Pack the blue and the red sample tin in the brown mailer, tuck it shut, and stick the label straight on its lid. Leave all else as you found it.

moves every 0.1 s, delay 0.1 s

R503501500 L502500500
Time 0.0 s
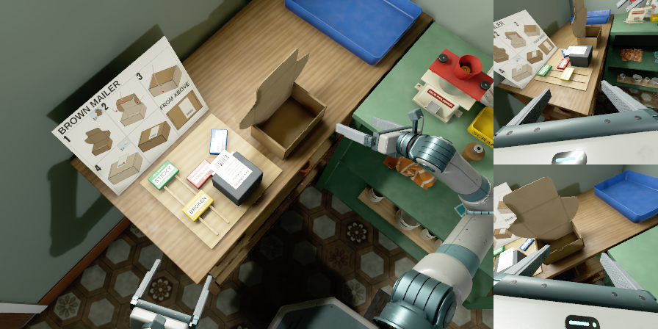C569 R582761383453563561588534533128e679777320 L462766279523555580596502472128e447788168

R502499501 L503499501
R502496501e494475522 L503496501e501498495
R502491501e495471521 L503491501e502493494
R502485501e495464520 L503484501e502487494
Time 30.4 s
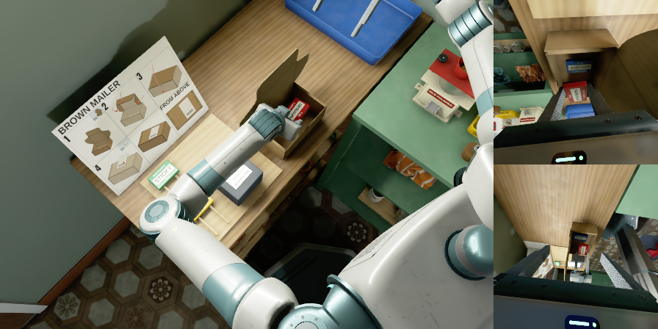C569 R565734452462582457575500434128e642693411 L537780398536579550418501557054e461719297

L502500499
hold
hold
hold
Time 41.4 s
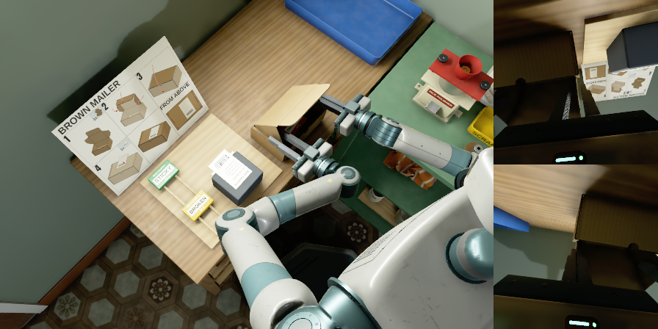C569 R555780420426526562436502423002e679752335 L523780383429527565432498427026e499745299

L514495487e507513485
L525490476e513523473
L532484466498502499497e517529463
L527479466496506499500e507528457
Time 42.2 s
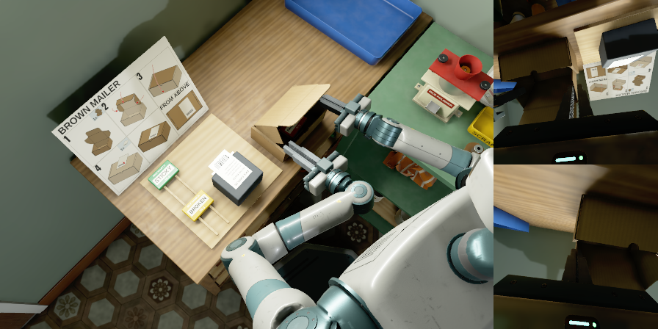C569 R555780420426526562436502423002e679753335 L532772370438536570424495435009e502757282

L482474490488520496500
L484474495488520497500
L486474501488520497500
L488475507487520496500
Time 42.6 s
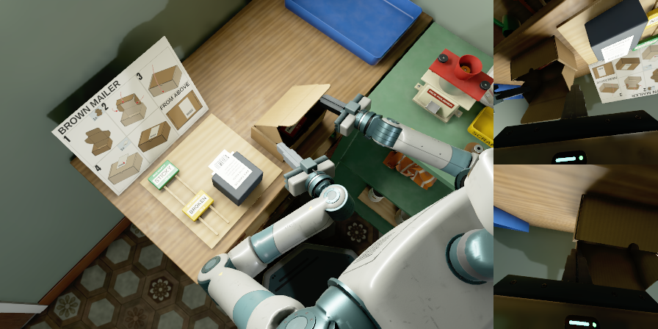C569 R555780420426526562436502423002e679752334 L525763366457550576411491456000e488755272

L490475513487520496500
L491475516486520496500e452460517
L492474517486520496500e453457518
L495475519486520496500e458455520
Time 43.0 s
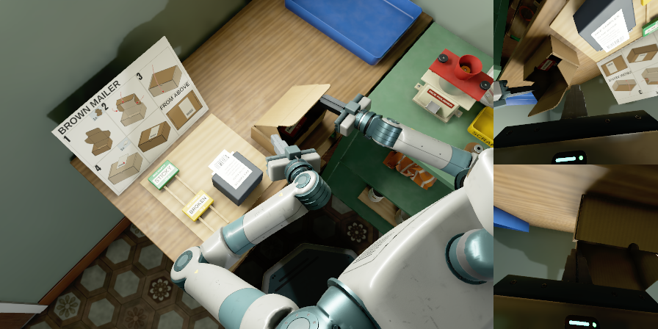C569 R555780420426526562436502423002e679752334 L521755370478563575403490479000e473745276

L501476523487520495500e466457522
L513481531488518495500
L528487540490516496500
L542494546491513497500
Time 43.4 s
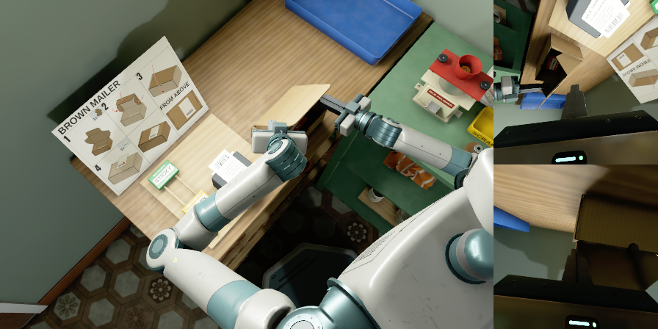C569 R555780420426526562436502423002e679752334 L519747377497574567400494503000e462731285

L549498550493511498500
L550501547494509498500
L548503542495507498500
L542507528497505499500
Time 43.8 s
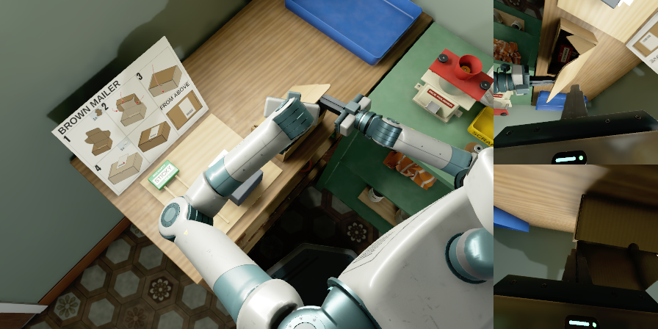C569 R555780420426526562436502423002e679752334 L533746393509580559402498517000e471725302

L533511510498503499500
L525516495
L519519487e503512492
L516521487
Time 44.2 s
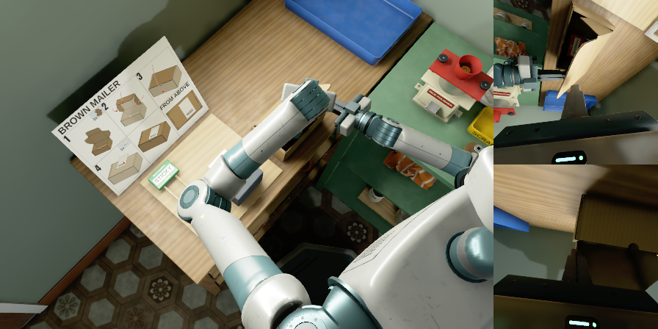C569 R555780420426526562436502423002e679753334 L545749400513582556402500522000e480725310

L514524488
L511527490
L509530493
L505530496
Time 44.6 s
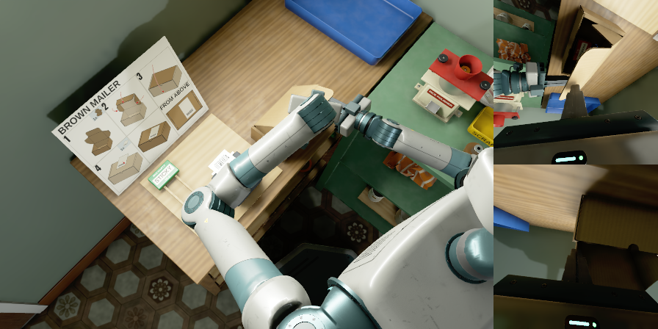C569 R555780420426525563436502423002e679753333 L550756395513581557402500522000e482731306

L502525499
L501514499
L502500499
L502493498
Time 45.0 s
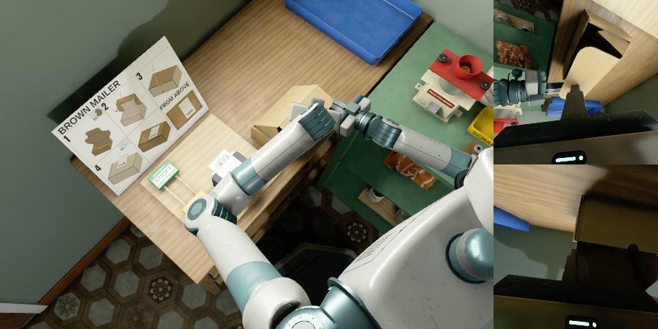C569 R555780420426525563436502423002e679753333 L551763395513581557402501522000e483733304

L502493499
L502497499
hold
hold
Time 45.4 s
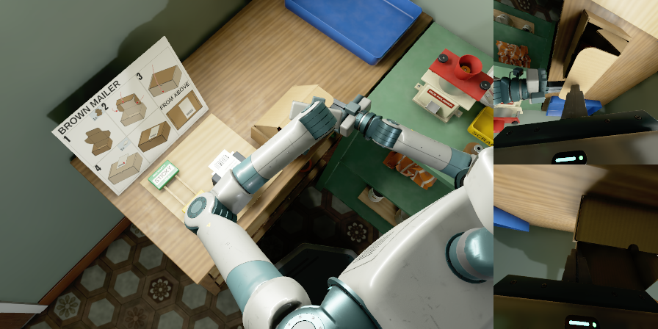C569 R555780420426525563436502423002e679753333 L551760395513582556402500522000e483732305

hold
R501503500498500498524
hold
R501502500
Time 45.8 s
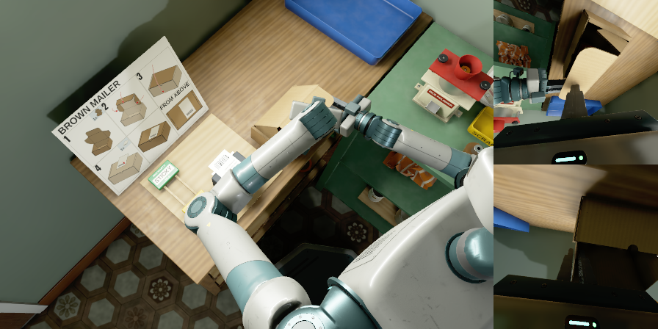C569 R555781419426526562436502423026e679753334 L551760395513582556402501522000e483732305

hold
R506499495
R514496488
R526491480499499499500
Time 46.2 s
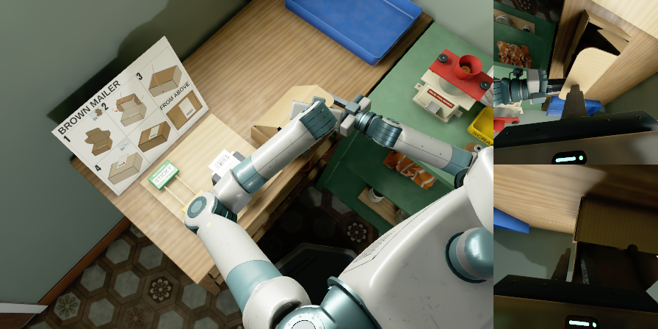C569 R555780419427527562436502423026e679752334 L551760395513582556402501522000e483732305

R538486474498499498497
R539485482493498497500
R530487499488497494492
R518489517483496492486
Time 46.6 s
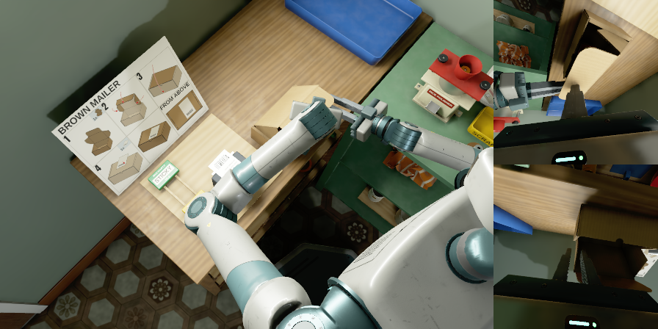C569 R567776412427532560437500422015e691745331 L551760395513582556402501522000e483732305

R512491527480495490500
R509493529479495489492
R508494529479495489500
R503496527479495488500e483447572
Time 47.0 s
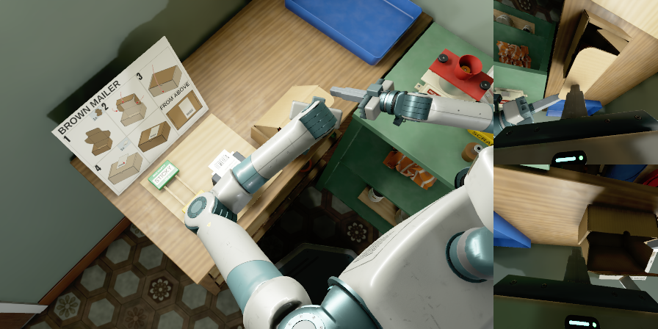C569 R569773420428552546441490420000e699724358 L551760395513582556402501522000e483732305

R495498526479496488500e471471556
R485501524478495489500e459498543
R477503521478495490500e448512539
R472504520478494490500e440518538
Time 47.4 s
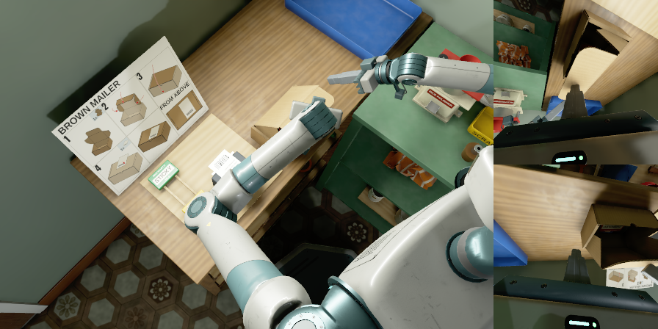C569 R566773431436572526442477422000e689711381 L551760395513582556402501522000e483732305

R470503519478494490500
R470502520478495489500
R471502519478495489500
R471503519479495489500
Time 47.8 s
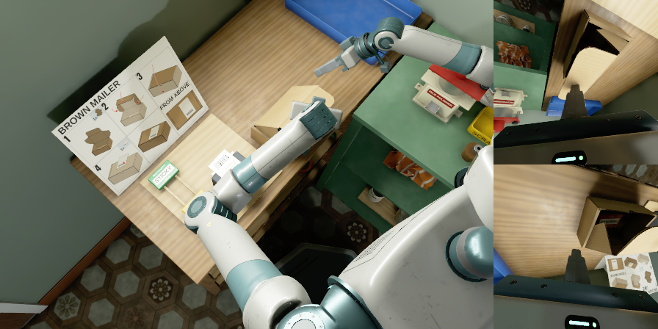C569 R556774438445583502443465425000e669715393 L551760395513582556402501522000e483732305

R472503519479495489500
R469505514480495489500
R464510504480496489500
R460517488482496490500
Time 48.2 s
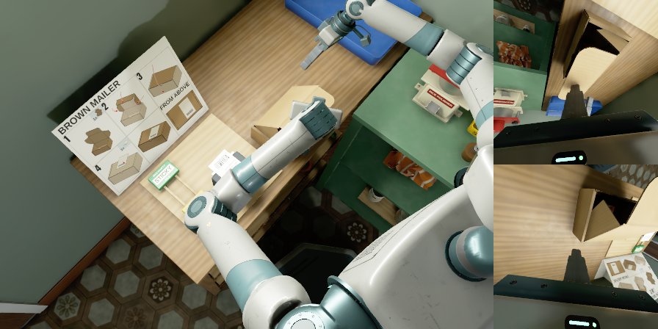C569 R547775443455587481443455431000e649715400 L551760395513582556402501522000e483732305

R458523473485497491500
R459528462488497493500
R459530456490498494500
R462531454491498495500
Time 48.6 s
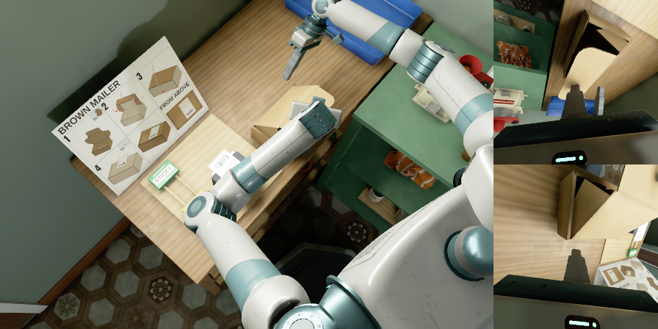C569 R532783434465586463441449437000e624717402 L551760395513582556402501522000e483732305

R465529455492498496500
R474524460494499497500
R487517466496499498500
R498510476498500499500 L502504499
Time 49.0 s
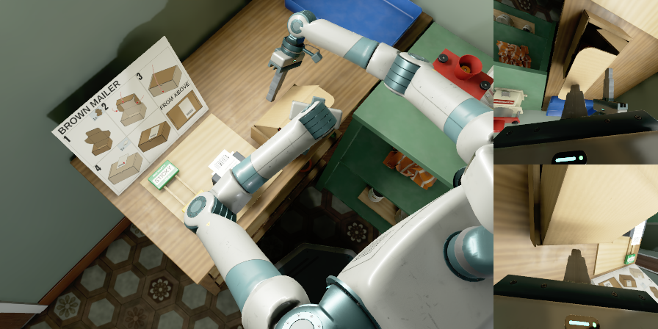C569 R521792420470584455440446441000e610722398 L551760395513582556402501522000e483732305

L503509499
L504515498500499501500
L504518499
R501500499 L502520500
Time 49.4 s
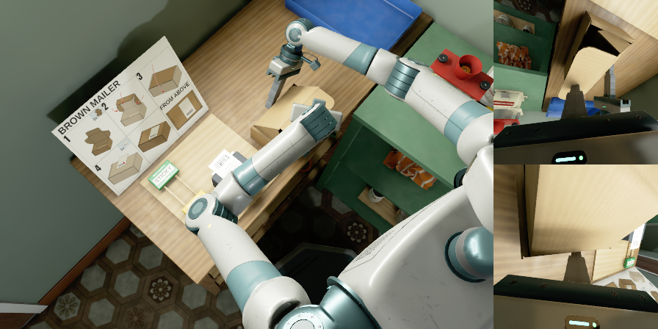C569 R521794415470584454440446441000e611724396 L551763394513582556402500522000e484733304

L499520502
L496520504
L495519506
L495519506
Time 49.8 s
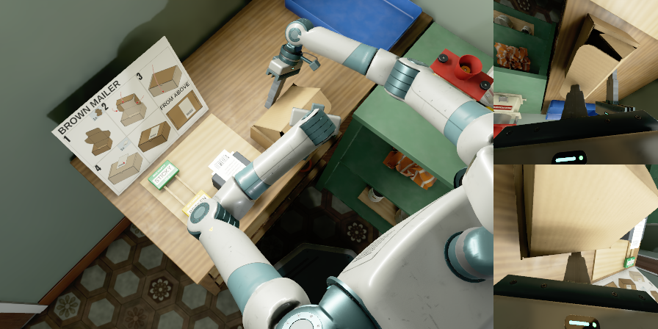C569 R520794415470584454440446441000e611724396 L551769395513582556402501521000e484736302

L496520505
L498520503e496503494
L500520500e497504493
L501521499e498505493
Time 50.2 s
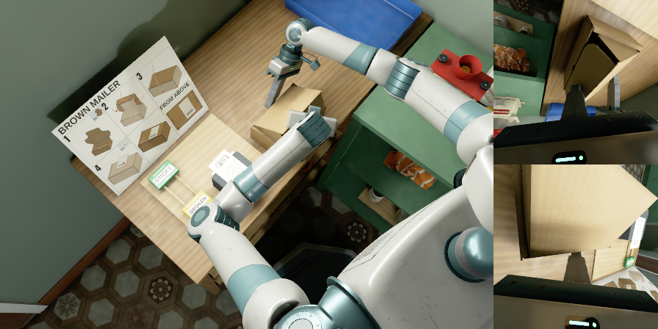C569 R520794415470584454440446441000e611724396 L551775396513582556402501522000e485737300

L502521498e500506493
L502520498
L503519497
L502516498
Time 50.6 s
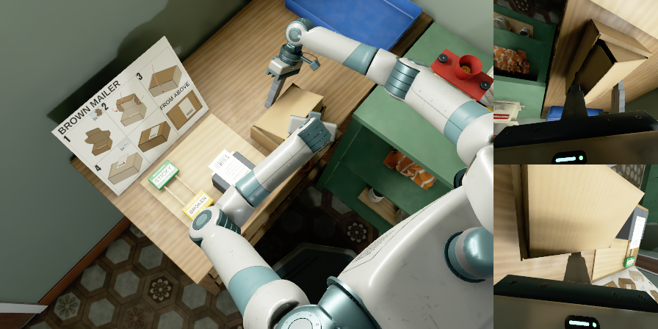C569 R520794415470583454440446441000e611725396 L552781394513582556402501522000e485740298

hold
L499505500
hold
hold
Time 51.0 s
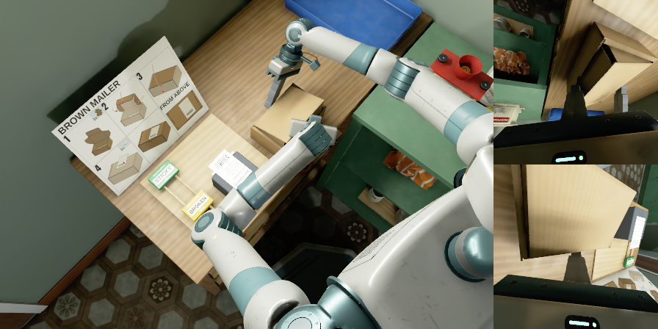C569 R520794415470583454440446441000e611725396 L553784394513582556402501522000e486741297

hold
R501490500500499499500 L506499494
R500478500500498499500e487486507 L513496485500498499500
R504463496500497500500e497483511 L512493474499497494500
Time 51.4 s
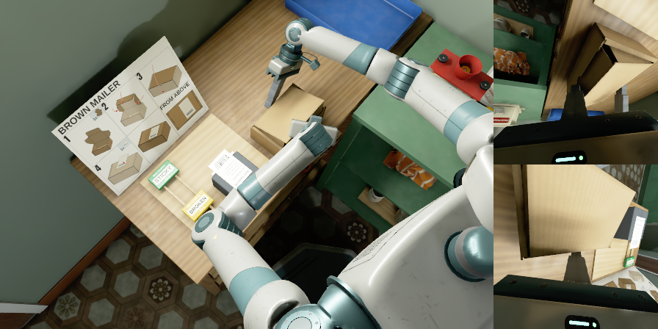C569 R520793415470584454440446441000e611724396 L553784393513582556402500521000e487741297

R512455489500497500500 L505490466498497488500
R526456478 L491490462497496482500
R536462469 L481491462497495479500
R543469464 L475492463497494477500
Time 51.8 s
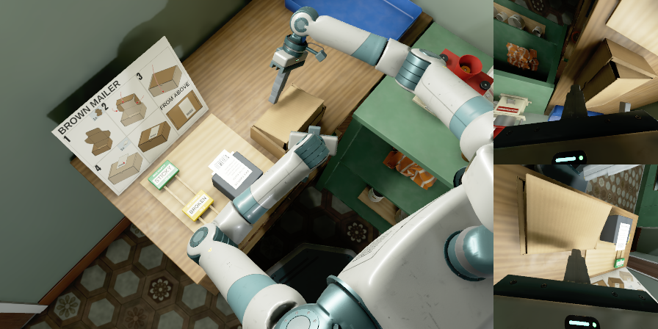C569 R524779411472584454441447439000e617720400 L554780382522580555403515517000e484745289

R543476464 L475492464497494477500e459501443
R537492469 L475491465497494477500
R529511476 L474491465497495477500
R521524483 L474491465497495477500
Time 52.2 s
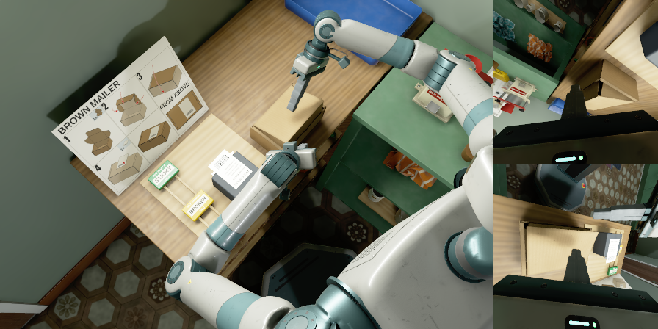C569 R537772400472584454441447439000e636721399 L545777370539574555409541509000e472747270

R515528488 L473491465497495476500
R511527491 L471491467497495476500
R509526493 L467492470497495476500
R507523495 L458492476497495477500
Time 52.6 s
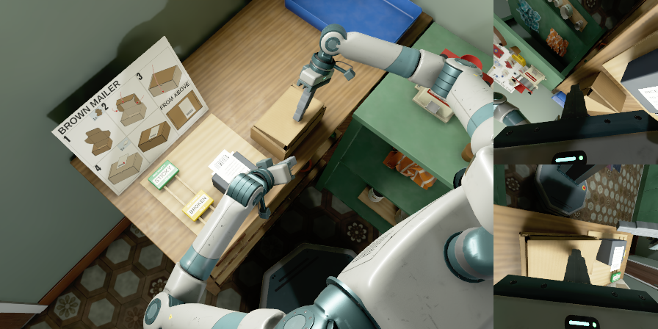C569 R542782396472584453441446439000e642725395 L534774357556561555426567502000e459743244

R506519497 L449493483497495478500
R504512498 L440494492497495479500
R503505499 L436496499497495481500
R502494499 L434496503497495482500
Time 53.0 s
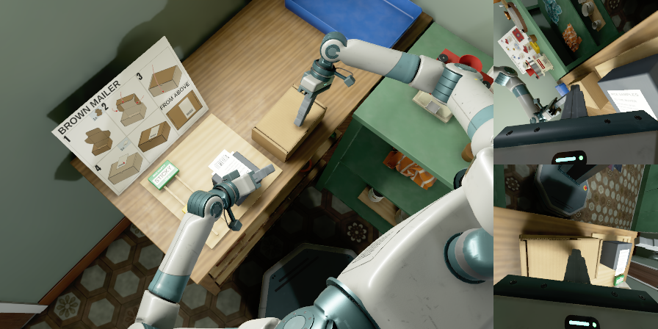C569 R543786396472584453441446439000e643727394 L517772352566549557442582496000e451736234

R502483501 L434495504498495482500
R503472511502500502500 L435495504498495482500
R504467523504500505500 L435496503498496482510
R505469537506500508500 L435497504498496482506
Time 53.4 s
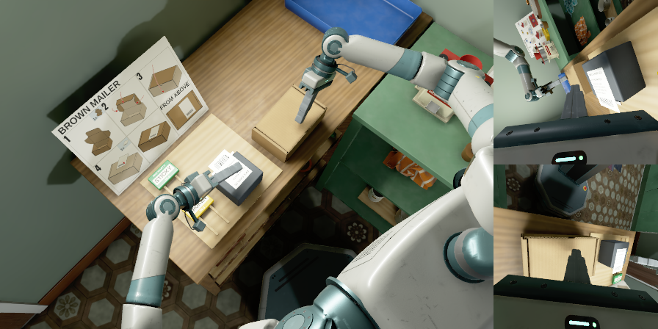C569 R543781397471584454442447439000e644725395 L494771354571537560461591490000e449733229

R507474546507500509500 L436501504498496483517
R508479550508500509500 L444513504498496485500
R507482548507500509500 L456525503498497488523
R506485539506500508500 L475532502
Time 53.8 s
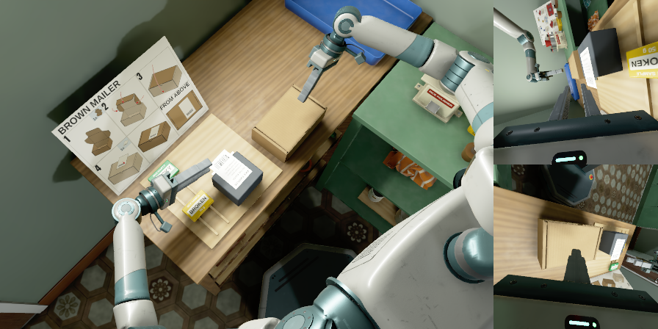C569 R545772412463584461447446434000e647720398 L472773355575524562480597487041e450735233

R505490528505500506500 L490530501
R504494515 L500521500
R503497507 L503511499
hold
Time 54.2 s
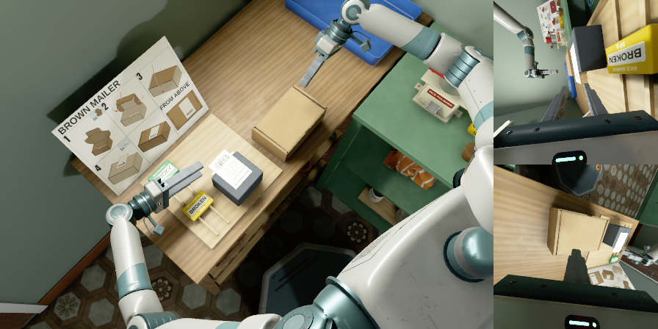C569 R546768421458583465451446432000e649717399 L468782355575520563484598487043e454739239

hold
hold
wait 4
L501499500
hold
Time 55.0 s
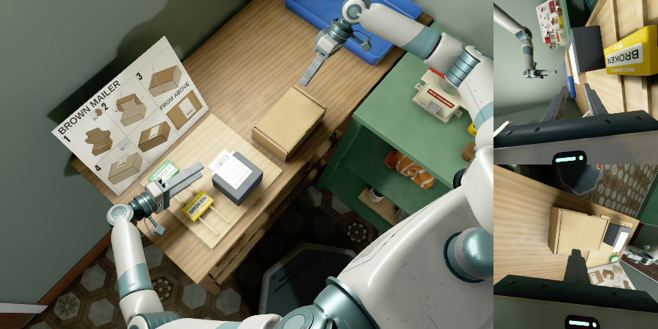C569 R546768422457584465451446431000e649717399 L468782355575521563484598486043e454739240

hold
hold
L510501506
L517502512
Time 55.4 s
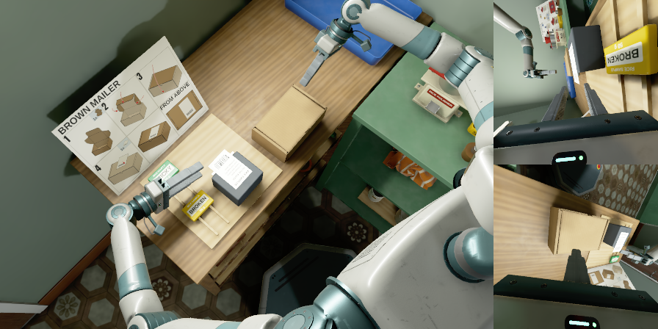C569 R546768422458584465451446431000e649717399 L468782356575521563484598486043e454739240

L525504518
L526504519
L525504518
L522504516e507504520
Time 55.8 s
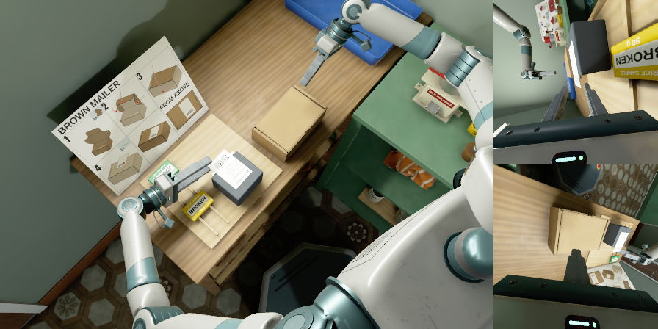C569 R546768422458584465451446431000e649717399 L475784361575521563484598486043e456741243

L515502510e504502516
Le502500513
L504500501
hold
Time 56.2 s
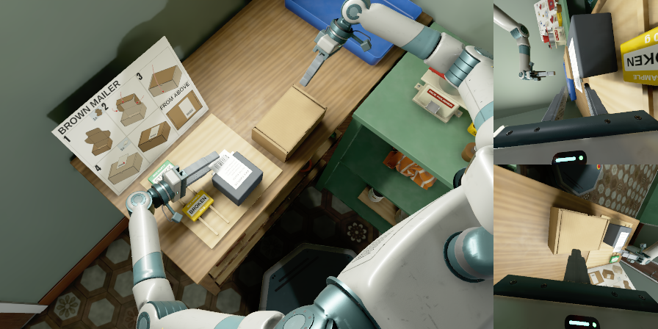C569 R546768422458584465451446431000e649717399 L479785365575521563484598486043e458742246

hold
hold
L501499500500500500460
L501499500500500500460
L501499500500500500475
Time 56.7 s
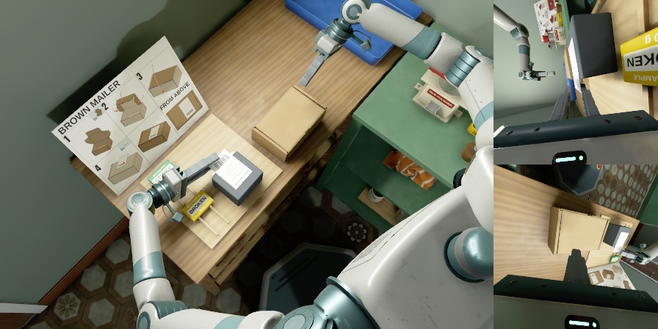C569 R546768422458584465451446431000e649717399 L479785365575521563484598486009e458742246

hold
L501494500
L499484501
L497469503502500503500
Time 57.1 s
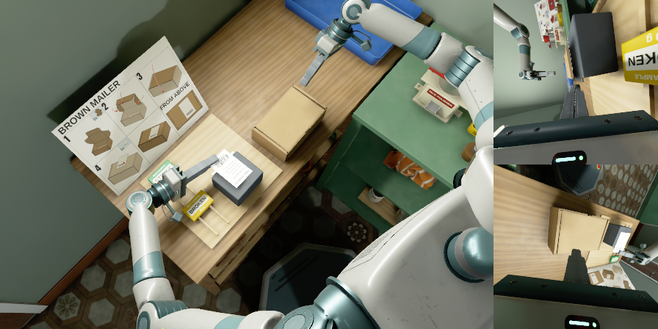C569 R546768422458584465451446431000e649717399 L479784365575521563484598486000e458742246

L496455506504500506500
L505452514506501508500e484485505
L521461524505501507500e491490516
L538476533504501506500e502498527
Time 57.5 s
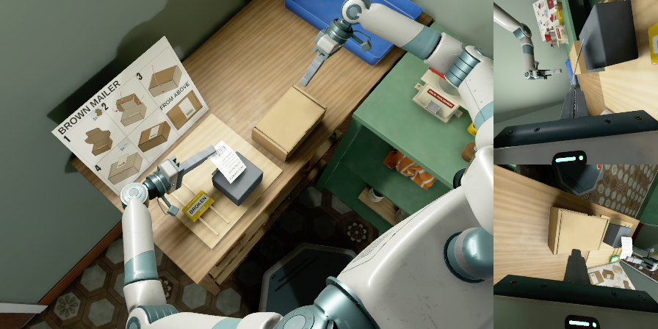C569 R546768422458584465451446431000e649717399 L478770368574523563478597491000e454738244

L549490538503500504500e512506534
L554497540503500503500e517509537
L556501540502500502500
L555502540502500502500
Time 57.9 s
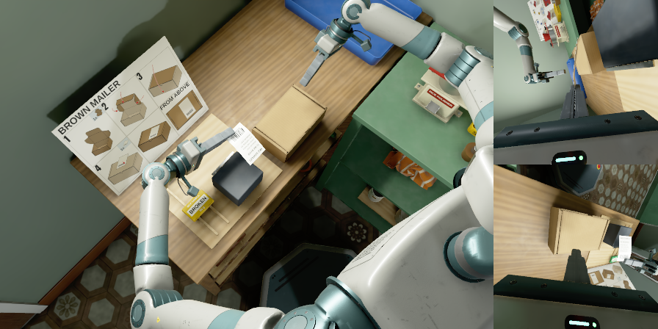C569 R546768422457584465451446431000e649717399 L494767381573524564473596494000e455739252

L555502540502499503500
L555502540
L556502539501499503500
L554502539501500503500e526502544
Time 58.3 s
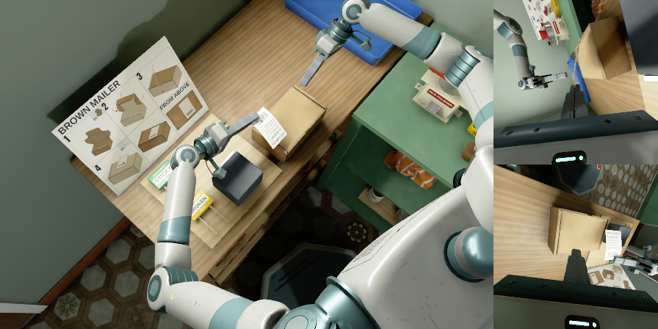C569 R546768422458584465451446431000e649717399 L511768395572524565471596496000e462742264

L553502538502500503500e526500544
L546502533
L537502526501499502500
L524501517
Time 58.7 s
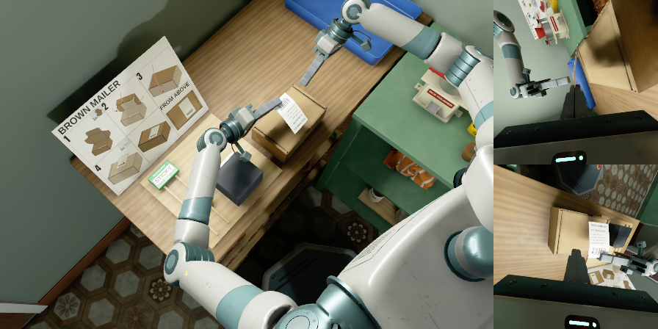C569 R546768422458584465451446431000e649717399 L528768408572525565469595498000e471743278

L514500508
hold
L502499500
hold
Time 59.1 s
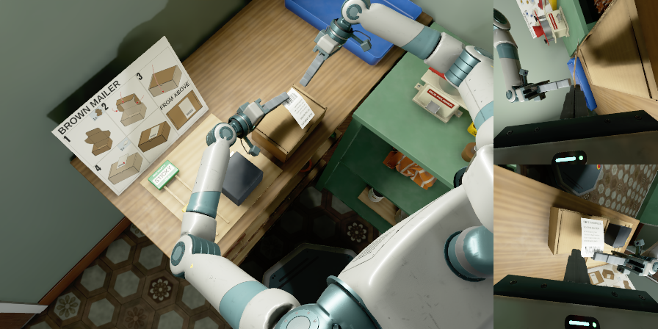C569 R546768422458584465451446431000e649717399 L532769411571526565468595498000e474743282

hold
L502508500500501500500
L503517501500502500500
L502522502500503500500
L500522503
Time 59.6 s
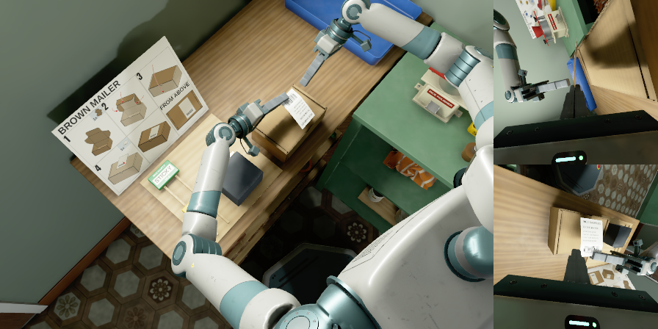C569 R546768422458584465451446431000e649717399 L532771411572526565468595498000e475744283

L497519504
L497516503500500501500
L497513503
L498511503
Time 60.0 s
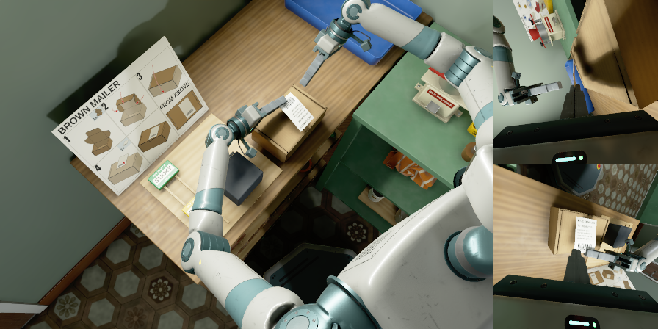C569 R546768422458584465451446431000e649717399 L531778412573525563468595499000e480745285

L499507502
hold
hold
hold
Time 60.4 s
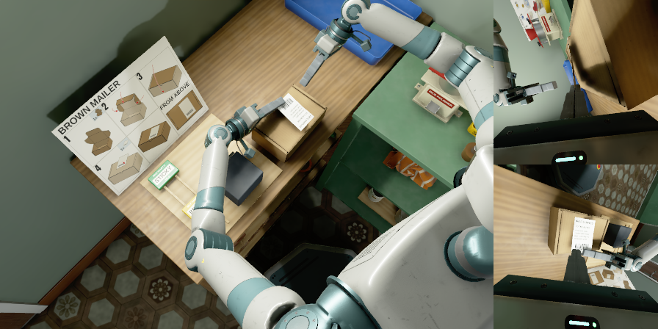C569 R546768422458584465451446431000e649717399 L530781413573526563468595499000e482745286

hold
hold
R501506491
R501512480
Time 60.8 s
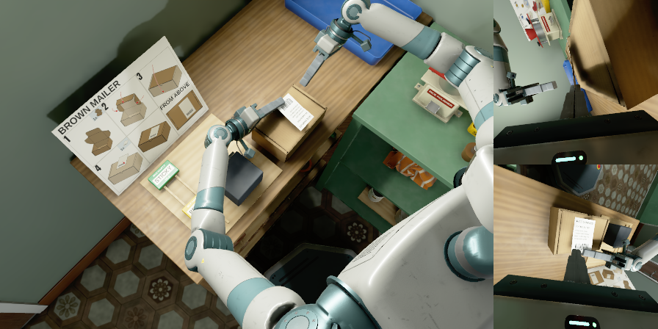C569 R546768422458584465451446431000e649717399 L530781413573526563468595499000e482745286

R501520466500499500500
R502525457
R501528452
R501529454500499501500
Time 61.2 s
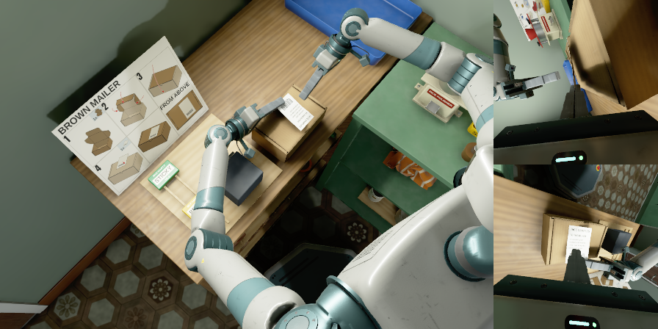C569 R546775411458584465451447431000e652720396 L530781413573526563468595499000e482745286

R501527465e499514490
R501524478
R502520490
R502516496
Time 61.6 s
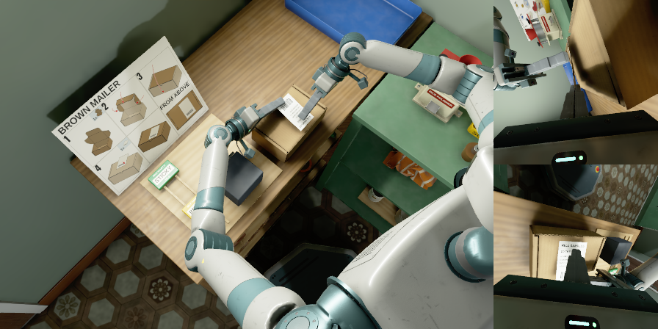C569 R546783400458584465452447430000e655725392 L530781413573526563468595499000e482745286

hold
R502505499
hold
hold
